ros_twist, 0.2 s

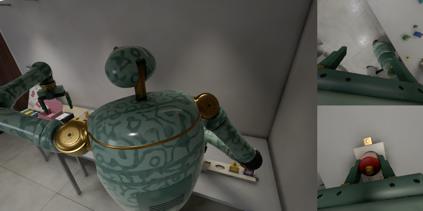R 215 -324 63, 14 17 -98, 76 -65 0, 42. L 430 390 504, 0 0 -100, 0 -100 0, 110. Base. Camera -462 75 899, 84 -23 -49, -30 -95 -8

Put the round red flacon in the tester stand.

right_twist: {linear: {x: 0.002, y: 0.001, z: -0.056}, angular: {x: 0.00, y: 0.00, z: 0.00}}
right_gripper: {position: 0.032}
left_twist: {linear: {x: 0.000, y: 0.000, z: 0.000}, angular: {x: 0.00, y: 0.00, z: 0.00}}
left_gripper: {position: 0.110}
cmd_vel: {linear: {x: 0.000, y: 0.000}, angular: {z: 0.00}}
